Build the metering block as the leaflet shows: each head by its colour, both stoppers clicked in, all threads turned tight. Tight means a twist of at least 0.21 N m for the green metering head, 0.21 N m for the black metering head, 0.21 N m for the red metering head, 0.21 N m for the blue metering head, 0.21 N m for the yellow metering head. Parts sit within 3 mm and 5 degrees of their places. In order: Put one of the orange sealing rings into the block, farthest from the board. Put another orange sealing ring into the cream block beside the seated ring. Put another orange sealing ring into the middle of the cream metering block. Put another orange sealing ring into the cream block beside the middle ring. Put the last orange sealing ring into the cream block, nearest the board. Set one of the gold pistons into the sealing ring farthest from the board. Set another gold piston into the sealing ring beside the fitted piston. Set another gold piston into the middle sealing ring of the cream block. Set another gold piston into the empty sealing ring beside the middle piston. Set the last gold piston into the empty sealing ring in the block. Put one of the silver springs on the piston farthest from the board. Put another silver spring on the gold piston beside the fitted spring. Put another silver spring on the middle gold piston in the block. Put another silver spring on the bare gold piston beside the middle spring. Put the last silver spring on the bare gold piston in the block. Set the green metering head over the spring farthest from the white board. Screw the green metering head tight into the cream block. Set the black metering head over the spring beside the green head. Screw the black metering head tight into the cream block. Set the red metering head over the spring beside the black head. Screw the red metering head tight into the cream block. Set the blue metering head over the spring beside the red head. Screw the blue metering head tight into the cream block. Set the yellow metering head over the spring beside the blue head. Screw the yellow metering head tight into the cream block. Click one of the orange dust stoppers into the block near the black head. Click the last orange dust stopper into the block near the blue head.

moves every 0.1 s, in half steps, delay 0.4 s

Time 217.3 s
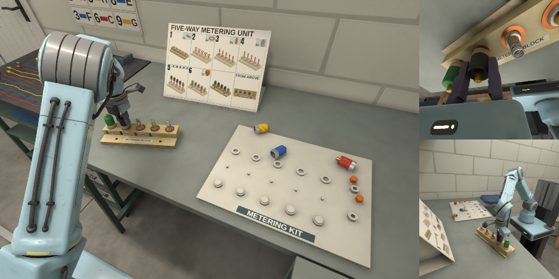C545 R419637404500600500590500456028e444548336

R490500495500606502500
R488500497500606502500
R486500499500608502500e457490496
R486500503502612502500e456492498
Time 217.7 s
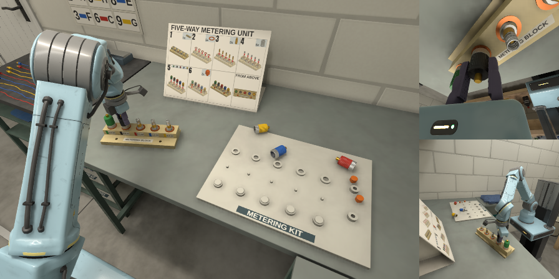C545 R419637404500600500571500429028e441547335

R486500505502612502500e460496500
R489500509502612502500e460498502
R491500511502612502500
R493500513502612502500
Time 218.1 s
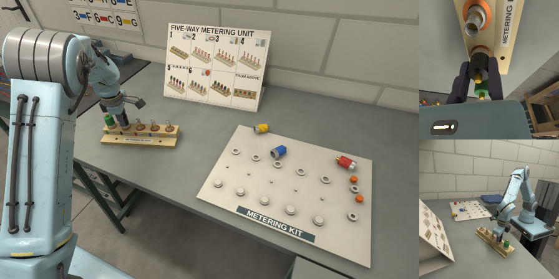C545 R416638402500600499497499400028e433544334

R495500514502612500500
R497500516500612500500
R501500516500610502500
R505500516500612502500
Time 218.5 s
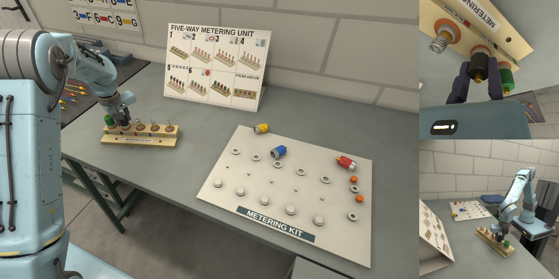C545 R413638404500600499423499436028e424544334

R507500513500612502500
R509500513500612502500
R513500511500612502500
R515500507500610502500
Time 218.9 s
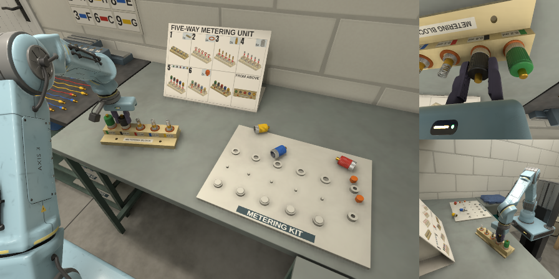C545 R413638407500600499401500516028e416546336

R514500505502610500500
R516500501500614500500
R516500499500612502500
R516500495502612502500
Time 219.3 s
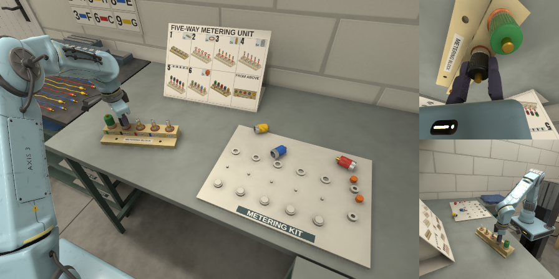C545 R414638409500600499448501585028e409548337

R513500493500610500500
R511500489500610500500e456516498
R509500487500612500500
R505500486500612500500
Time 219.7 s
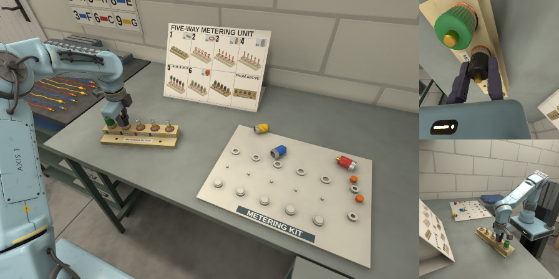C545 R417638410500600499530501595028e402551338

R503500486500612500500
R499500484500612500500
R497500488500584500500
R497500494500540500500
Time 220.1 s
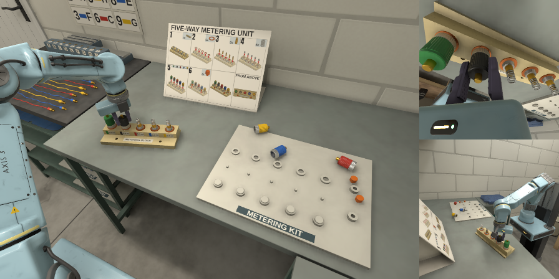C545 R419638408500600500591500541028e393554337

hold
R500502500500502500500
hold
hold
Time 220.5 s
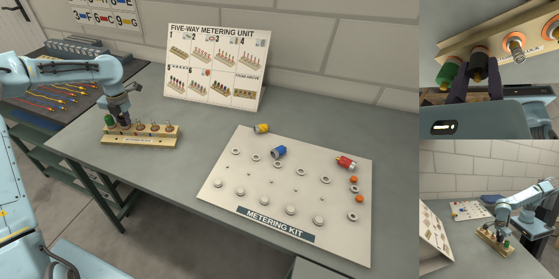C545 R419637405500600500594500467029e384558337

R498502498500518500500
R496502496500546500500
R496502496500546500500
R498502498500524502500
hold
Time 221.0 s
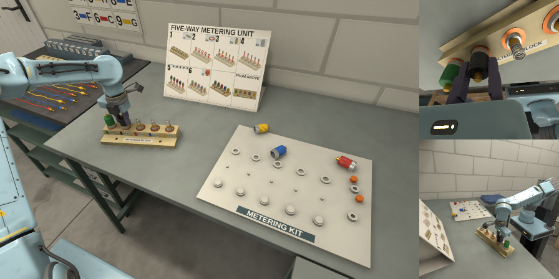C545 R419637405500600500593500463029e384559337

hold
R500500500500502500510
R500500500500502500507
hold
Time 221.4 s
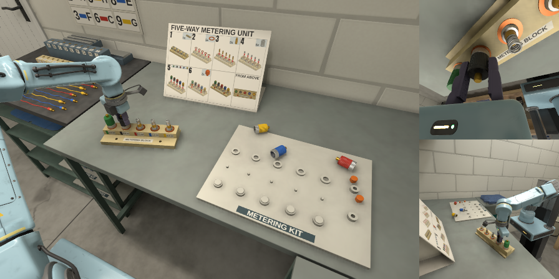C545 R419637404500600500581500441029e381561337

hold
hold
R500498498
R502490498
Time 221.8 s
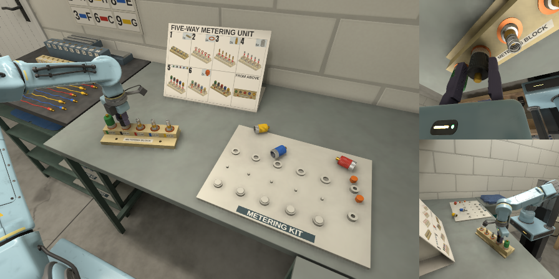C545 R419637404500600500580500440035e381561337

R502472498
R506458499498494500500
R522454494498478498500
R541458490495462494500
R555468485493450495500
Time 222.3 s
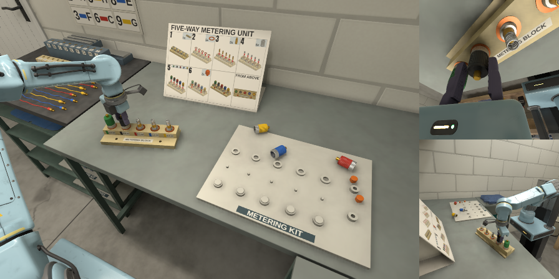C545 R419636404500600500580500440036e381560336

R565480484493444495500
R571486484491440495500
R569490484490440495500
R571492484490440495500
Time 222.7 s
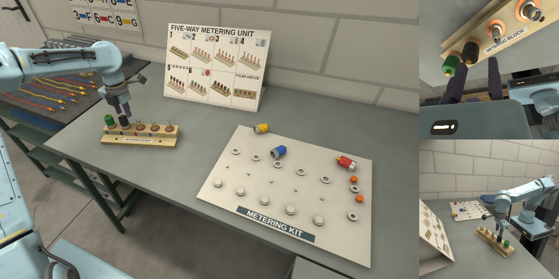C545 R425626402503600498591497458036e385554334

R573492481490440495500
R573494481488442495500
R573496483488442495500
R573496483486442497500
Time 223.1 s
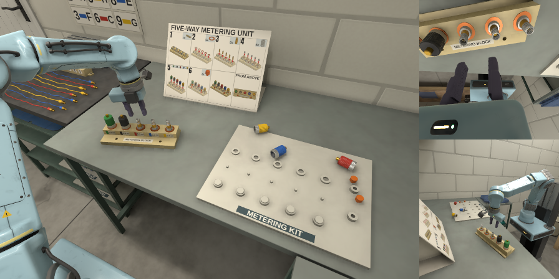C545 R441624399508599494600492502036e397549334

R573496481486444499500
R573496481484444499500
R573496481484442497500
R573498483482442500500
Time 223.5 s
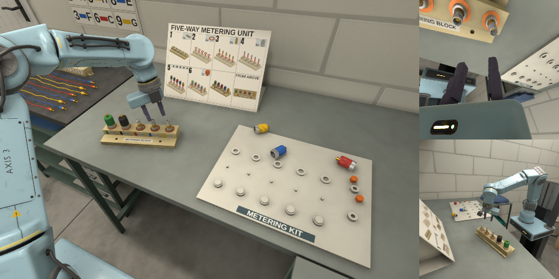C545 R457622395515598490588491547036e407546334

R573498483482444500500
R573500483480444500500
R573498481480444502500
R573498481480446502500
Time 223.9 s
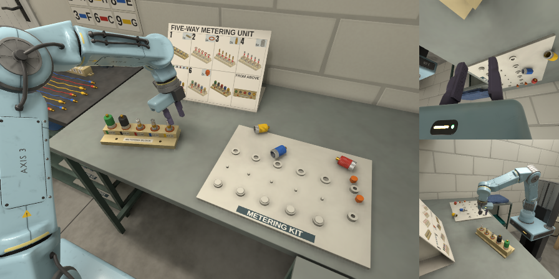C545 R473622391521597486559499581036e418544334

R573498481478446502500
R573500483476444502500
R575500483476446504500
R575500481476446504500
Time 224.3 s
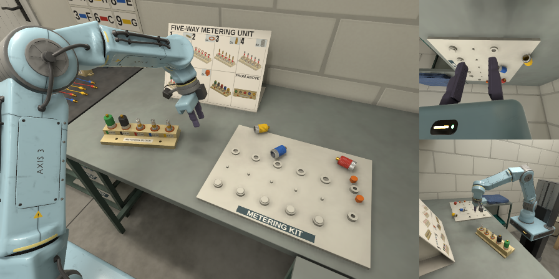C545 R489621387526595482520513597036e429545335

R573502481474446504500
R573500481474446506500
R573500481474448506500
R575500481472448506500
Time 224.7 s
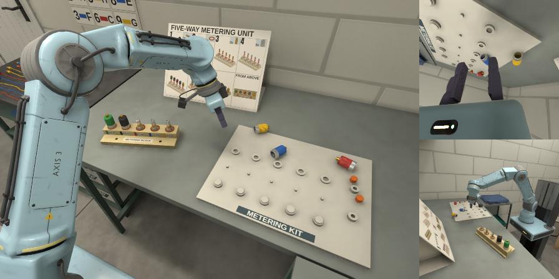C545 R506621384532592477479530593036e439546335

R573502483470448507500
R573502481470450507500
R573502481471450509500
R575502481471450509500
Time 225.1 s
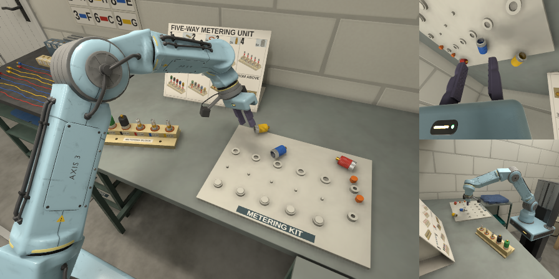C545 R522621379538589474443545569036e449549335

R573504481469450509500
R573504481467450509500
R573506481467452511500
R575504481467452511500
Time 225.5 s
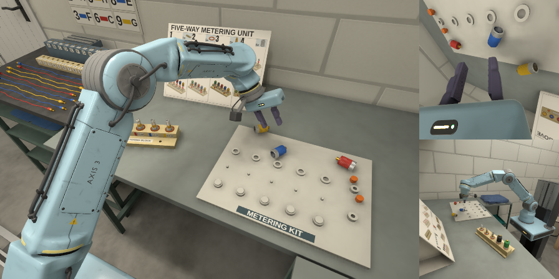C545 R538622376543585470420551531036e460554335

R575506481467452511500
R573510481465454511500
R572514479465456511500
R573518481465456513500
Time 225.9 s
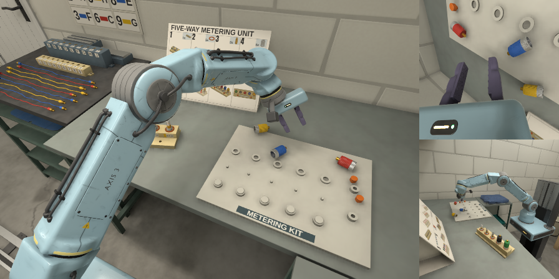C545 R555623372548581466412547487036e470560335

R570524480465458513500
R560536480471466511500
R551544481478474506500
R535544485488484503500
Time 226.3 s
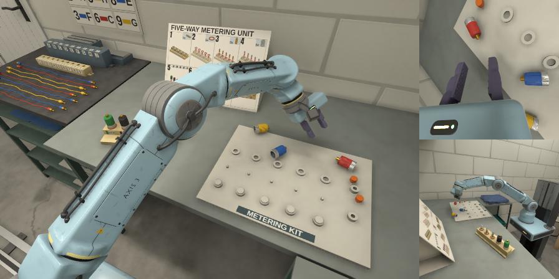C545 R571626368553576463421530447036e481570334

R523538488494494503500
R511522493
R506510495
hold
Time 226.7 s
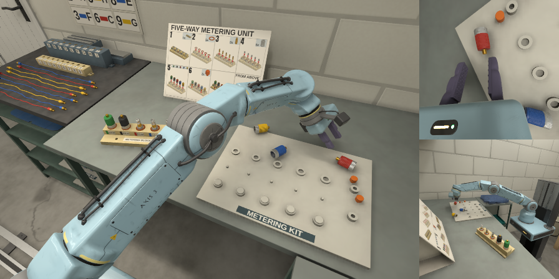C545 R583634363557573461434511425036e491582333

R500500500
hold
hold
R506510495498500498500
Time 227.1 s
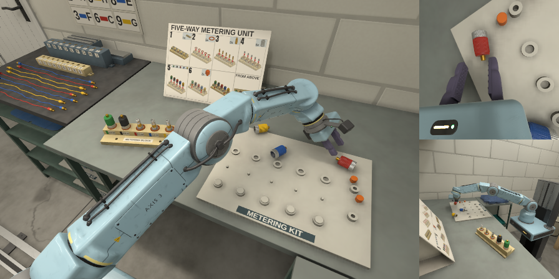C545 R586638362556573461435510424036e493586332

R513520491496502498500
R517524490
R517524488
R515522489
R515522489
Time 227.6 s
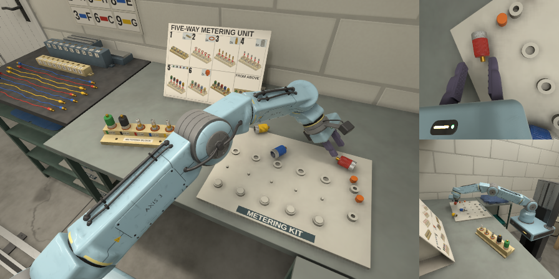C545 R587640361557572460435509424036e494587332

R517520488
R515520491
R512516495
R508508497
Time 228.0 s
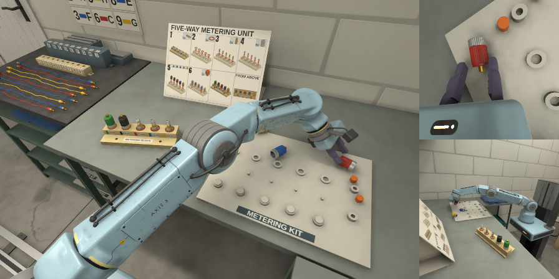C545 R590645359557572459435509425036e497593332

hold
hold
hold
R500500500500500500484
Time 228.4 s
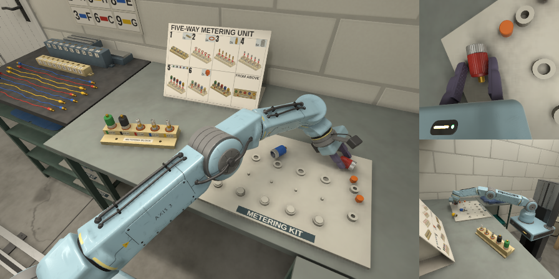C545 R593648357557572459435509425036e499597330

hold
hold
hold
hold
R500498500
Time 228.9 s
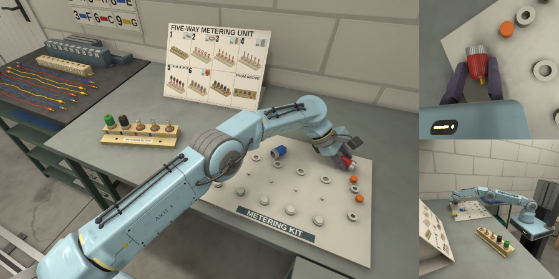C545 R593649357557572459435509425035e500598330

R500496500
R500480502
R498460502
R492438501500500502500
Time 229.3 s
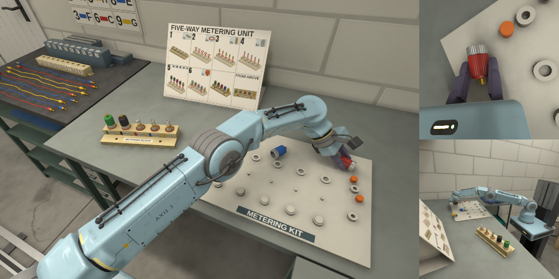C545 R593649357557572459435509425028e500598330

R480428504503498506500
R451430512505498514500
R424442521508496521500
R404456527508494525500
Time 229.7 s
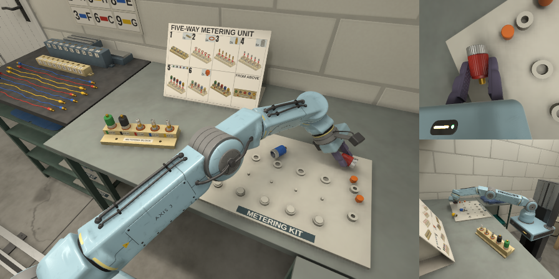C545 R593644357557572459435509425028e499596330

R396472527509494529500
R394484530509494529500
R392490530509494529500
R390492530511494529500
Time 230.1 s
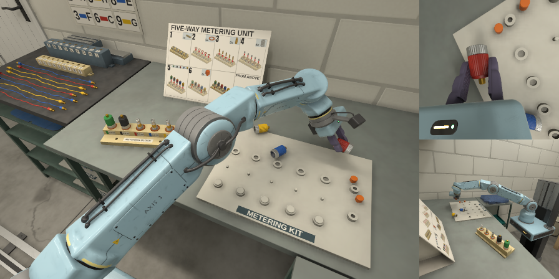C545 R583630360550578463436505424028e493580329

R390494532511494529500
R390496530511494531500
R390498530511494529500
R392500530511494529500
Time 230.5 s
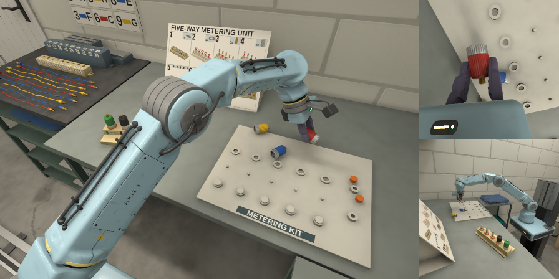C545 R560625366534589470439497421028e483563327

R390500532511494529500
R390500532511492529500
R390498532512492527500
R392500530512494527500
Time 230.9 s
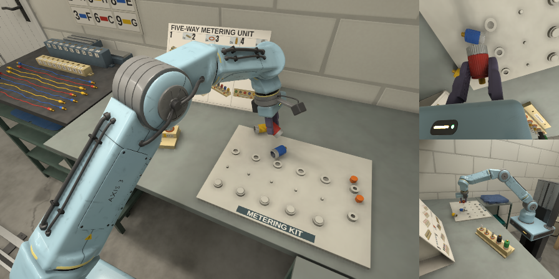C545 R536624372515597479445491417028e476553324

R392500530513494529500
R390500532515494529500
R390500532514494527500
R390500530514494527500
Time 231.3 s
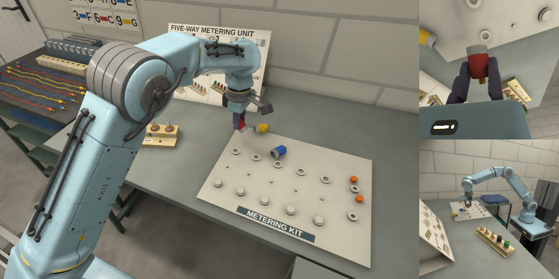C545 R512623379495599488452487413028e470547321

R394500530514492527500
R392502532516492527500
R392502532516494527500
R392500532516496527500
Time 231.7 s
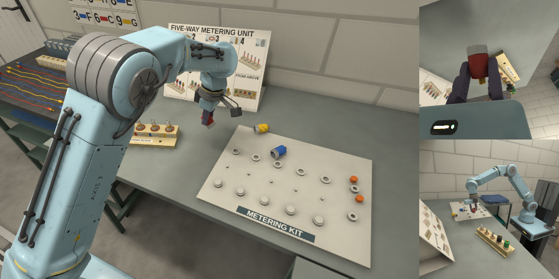C545 R487623385475597497460486410028e467543318

R392498532516494527500
R396500529516494527500
R400500529516496527500
R414500526516496523500
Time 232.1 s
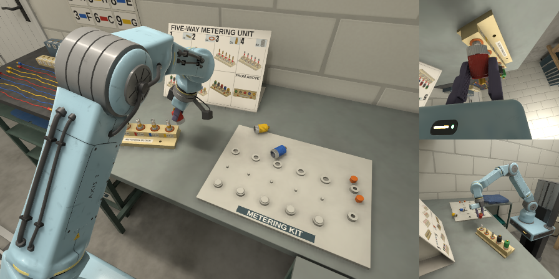C545 R463623392456590505467489406028e465541318

R430502522514496519500
R451506516511498513500
R471512511507500509500e501510510
R486512503e501506508
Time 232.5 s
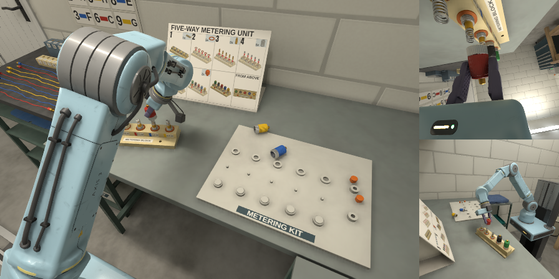C545 R440623398439578513473495404028e464542320

R496508502
R502502500
R502502500
hold
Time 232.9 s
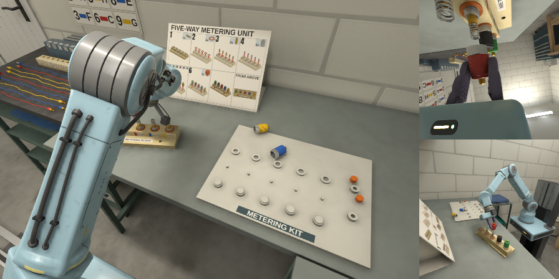C545 R428624401431570518475500403028e465545322

hold
R500504502
R502508502
R502514502
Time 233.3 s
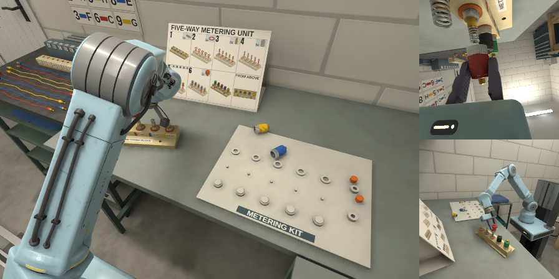C545 R428625401430569518475500403028e465545323

R502518500
R500524500
R500526500
R500526500
R500522498498500500500
